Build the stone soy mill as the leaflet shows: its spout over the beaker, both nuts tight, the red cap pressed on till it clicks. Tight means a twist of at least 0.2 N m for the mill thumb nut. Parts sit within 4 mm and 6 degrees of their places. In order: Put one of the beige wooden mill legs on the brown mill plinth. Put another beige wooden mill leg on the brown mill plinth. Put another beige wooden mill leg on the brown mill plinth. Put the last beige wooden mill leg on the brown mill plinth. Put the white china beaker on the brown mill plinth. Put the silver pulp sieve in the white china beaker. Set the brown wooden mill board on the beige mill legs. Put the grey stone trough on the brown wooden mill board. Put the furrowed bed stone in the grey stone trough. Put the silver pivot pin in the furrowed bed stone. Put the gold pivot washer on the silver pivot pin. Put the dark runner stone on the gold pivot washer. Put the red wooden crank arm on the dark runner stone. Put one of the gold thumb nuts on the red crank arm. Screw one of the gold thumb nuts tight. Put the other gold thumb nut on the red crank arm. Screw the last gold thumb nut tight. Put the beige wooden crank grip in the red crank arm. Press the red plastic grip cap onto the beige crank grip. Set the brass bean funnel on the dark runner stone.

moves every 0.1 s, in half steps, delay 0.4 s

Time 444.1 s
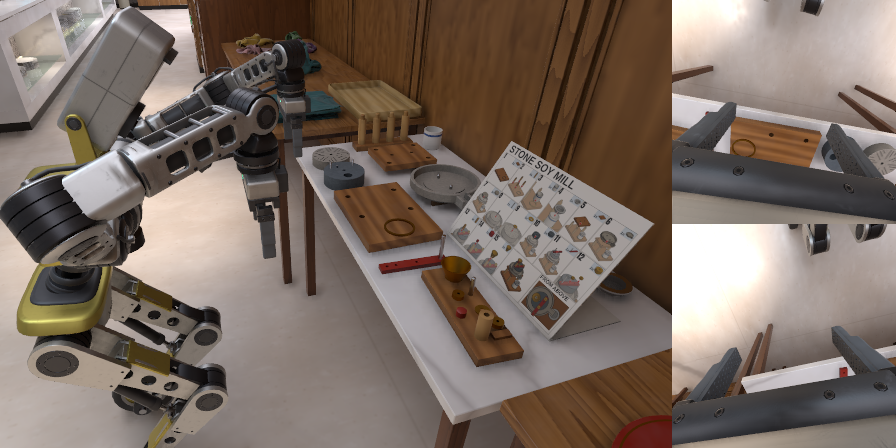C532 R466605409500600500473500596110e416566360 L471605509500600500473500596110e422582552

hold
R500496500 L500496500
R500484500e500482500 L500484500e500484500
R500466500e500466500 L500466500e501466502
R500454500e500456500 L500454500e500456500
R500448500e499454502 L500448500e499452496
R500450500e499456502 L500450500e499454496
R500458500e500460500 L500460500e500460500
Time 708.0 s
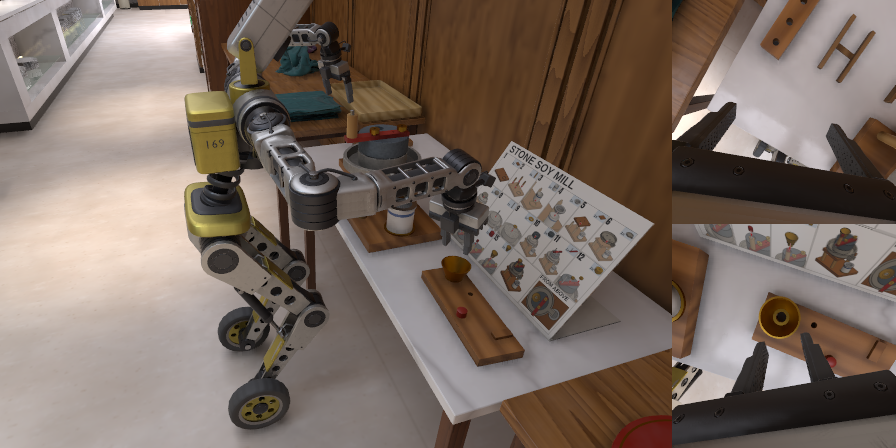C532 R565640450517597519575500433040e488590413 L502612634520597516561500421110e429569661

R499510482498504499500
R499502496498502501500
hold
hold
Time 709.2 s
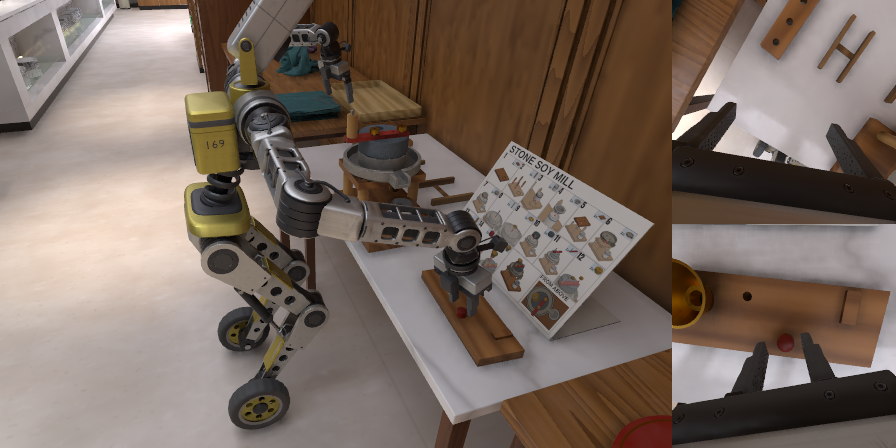C532 R566661425522597514554500416040e484592412 L502612634520597516561500421110e429569661

hold
R500500500500500500460
hold
hold
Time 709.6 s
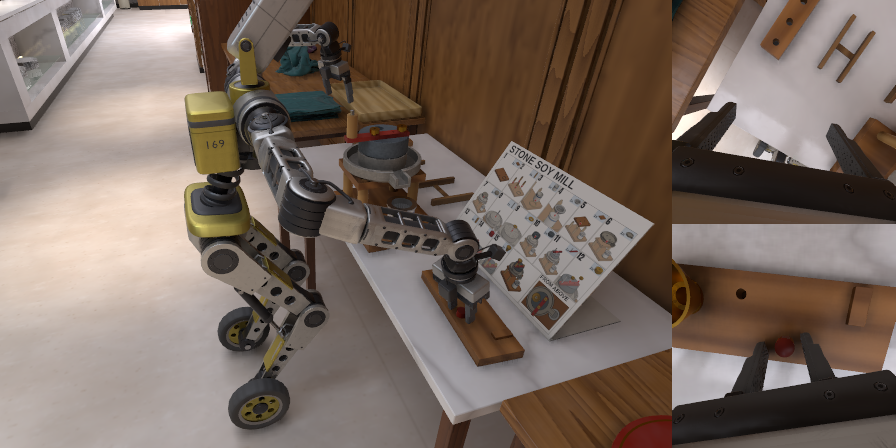C532 R566666425522597514554500416040e485592412 L502612634520597516561500421110e429569661

hold
hold
hold
R500482500
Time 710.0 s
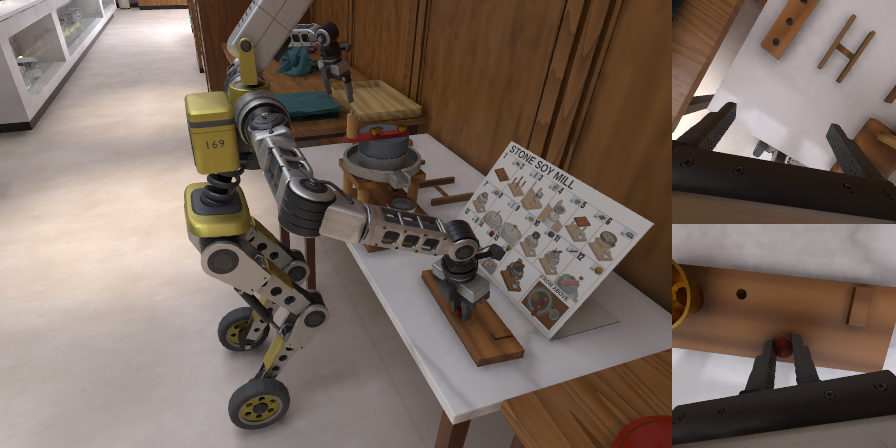C532 R566666425522597514554500416021e485592412 L502612634520597516561500421110e429569661

R502460508500498500500
R503444536500492500500
R503438567500484500500
R502434586500474500500
R500434595501464502500
R495438599501458502500
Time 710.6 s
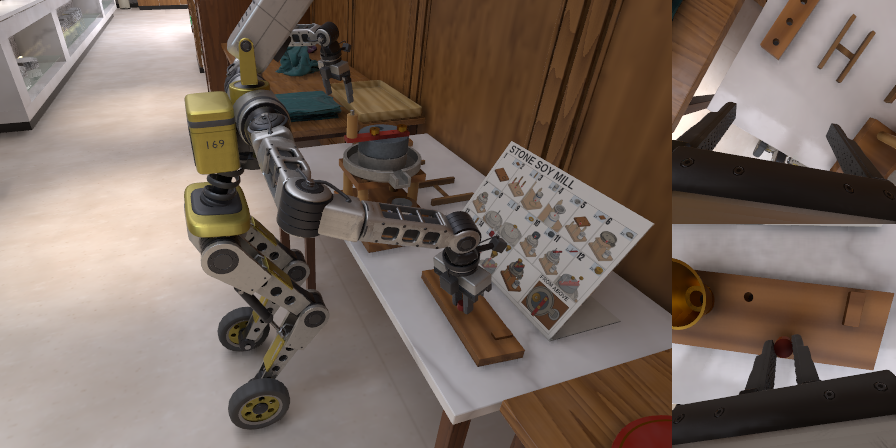C532 R566660426522597514555500416021e484592412 L502612634520597516561500421110e429569661

R489438598500456500500
R484436597502454499500
R482436596502454501500e539476521
R477436595501454502500e539470523
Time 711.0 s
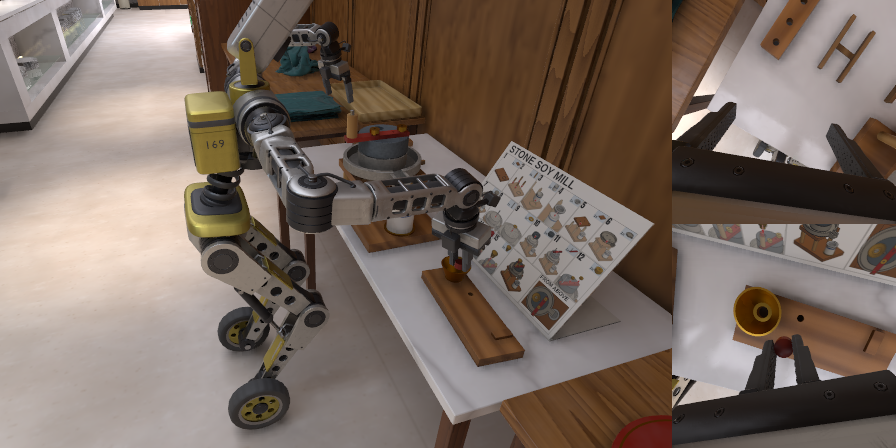C532 R566645446518597518572500431021e487590413 L502612634520597516561500421110e429569661

R471436593500452500500e539470523
R464434590500452500500e540470527
R459434587500452500500e539464529
R454434584501452502500
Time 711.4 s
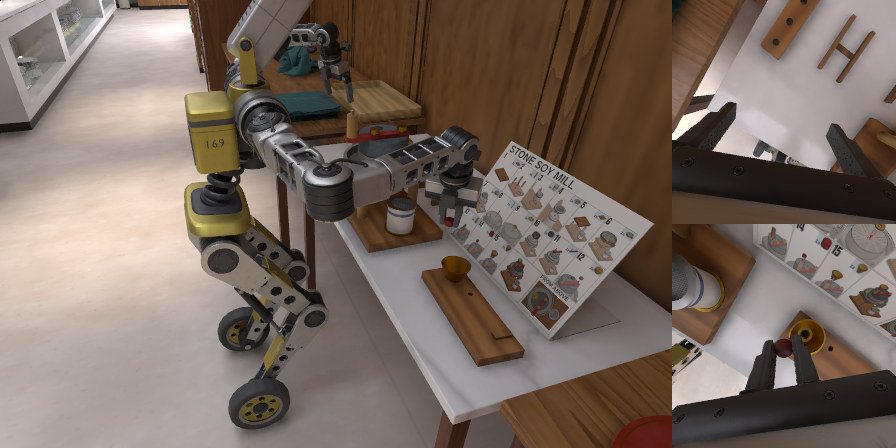C532 R563631467510597524592500460021e495587416 L502611634520597516561500421110e429569661

R449434582502454501500
R444434577502454499500
R439434574500452500500
R436436571501452502500
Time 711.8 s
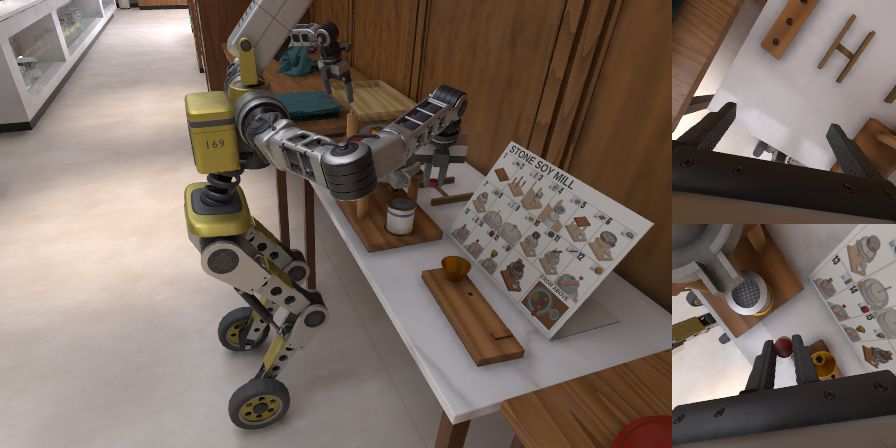C532 R554617487501597525600500496021e503579422 L502612634520597516561500421110e429569661

R431436568501454502500e526454545
R428438564500456500500e520450546
R424438564500456500500e520452551
R418446559501458502500e517458549
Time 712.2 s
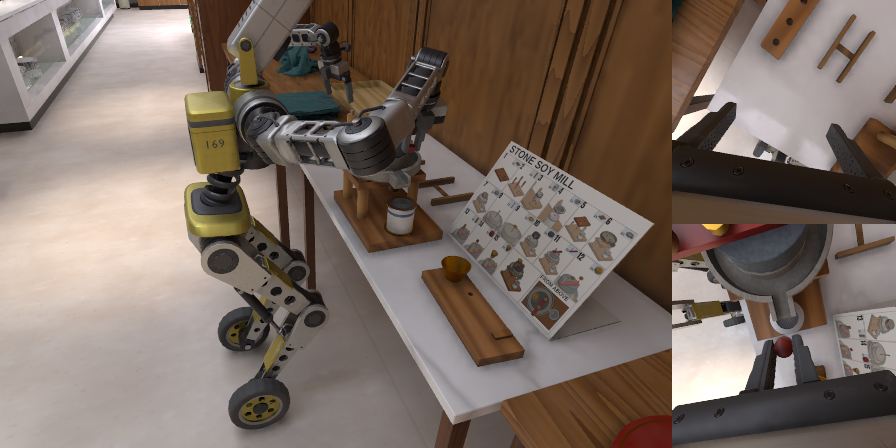C532 R543604502494597525596499527021e511571429 L502612634520597516561500421110e429569661

R417458555501466502500e512460546
R429478544501480502500e507470535
R448492530502492501500e501480520
R473498513
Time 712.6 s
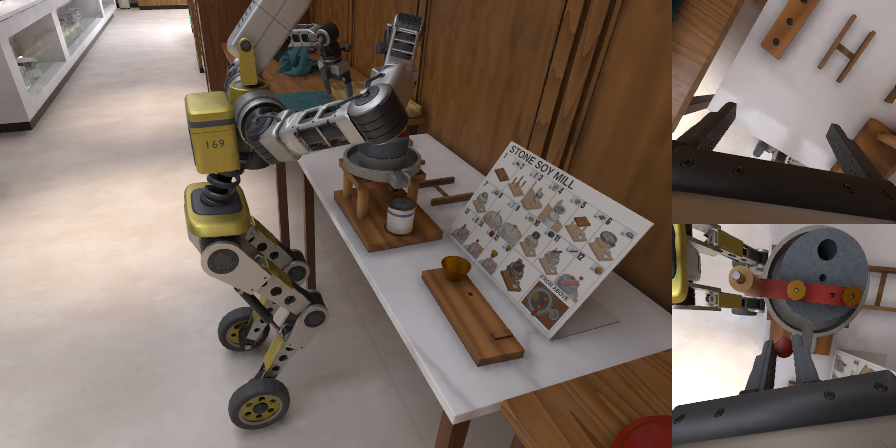C532 R525588518485597520579500562021e516561440 L502612634520597516561500421110e429569661

hold
R500502500500500500500
hold
R499500502
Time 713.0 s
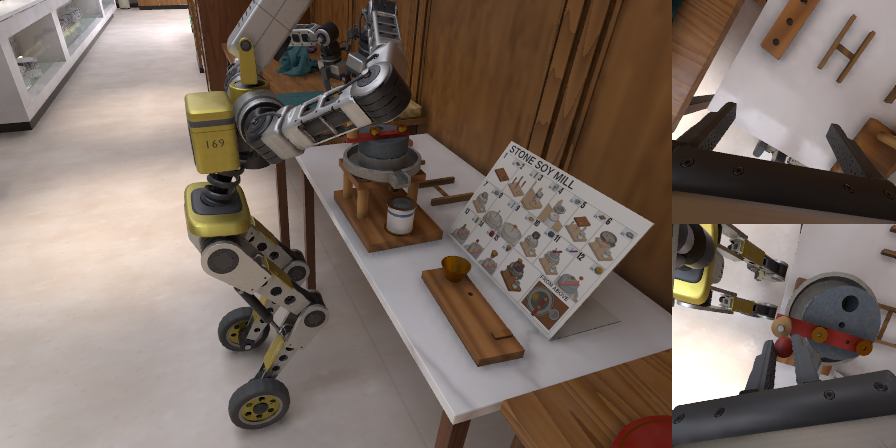C532 R511584527481597518570500572021e518554448 L502612634520597516561500421110e429569661

R492502510
R484508519
R487516514
R495520505
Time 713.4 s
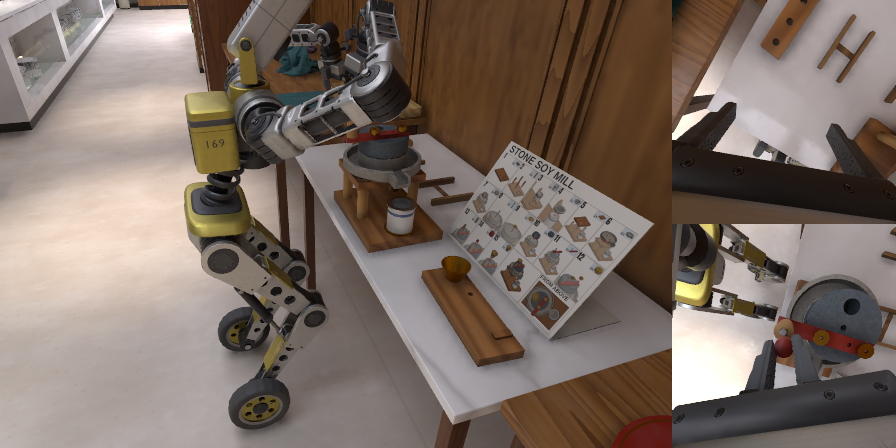C532 R511584527481597518569500572021e518553448 L502612634520597516561500421110e429569661

R500522500500500500500
R502522499
R502520499
R500518500
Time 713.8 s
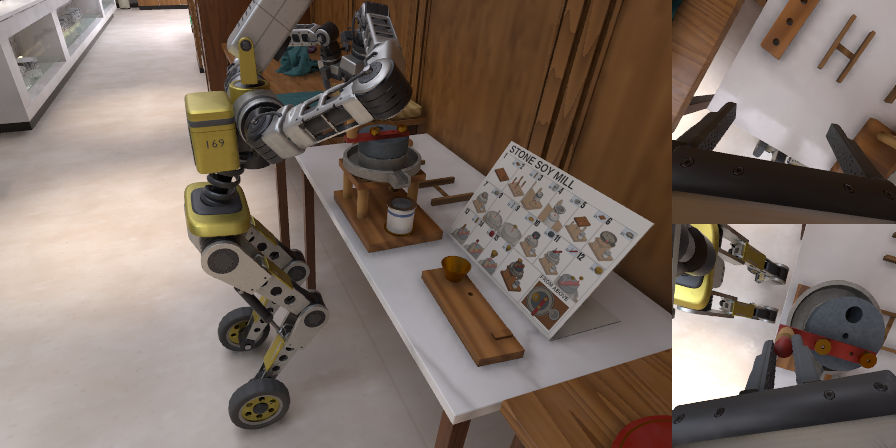C532 R508586529482597518569500572021e518553450 L502612634520597516561500421110e429569661

R502516501
hold
hold
R507506502
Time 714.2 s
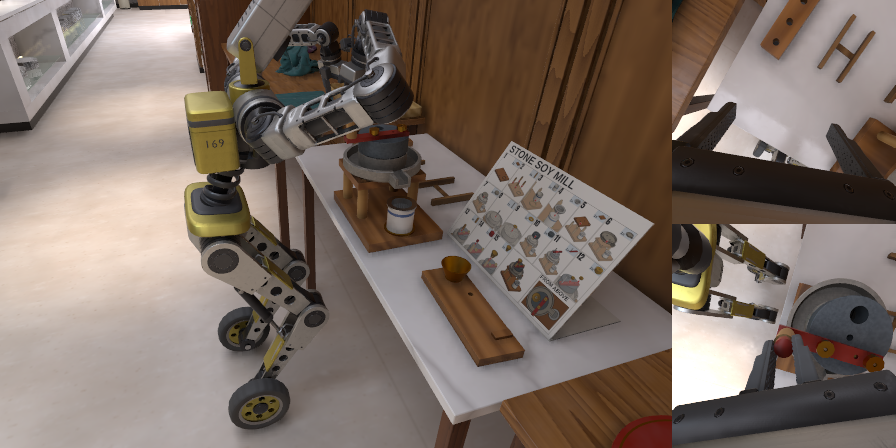C532 R508590529481597518569500572021e519555450 L502611634520597516561500421110e429569661

R507500502
R505498503
R502496501
hold
R500498500
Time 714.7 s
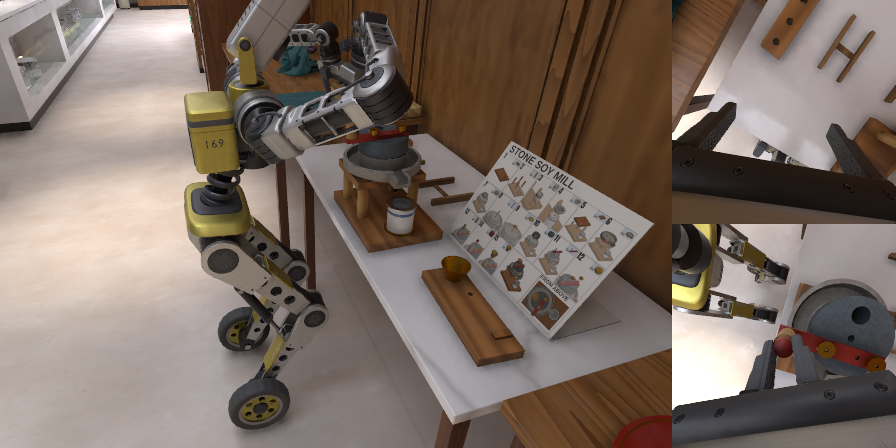C532 R508590529481597518569500572021e519555449 L502612634520597516561500421110e429569661

hold
hold
R497500497
R497502495
